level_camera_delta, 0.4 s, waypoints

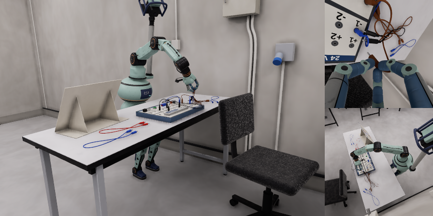R 224 270 1722, 37 77 52, 55 -64 54, 7, tips 0 -17 147, 8 2 143, -9 2 143. Base. Camera 1174, -1 23 97, 100 3 0

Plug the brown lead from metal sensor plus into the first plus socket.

R507558485496497492493t500501500i490498495m509500496 B500500500
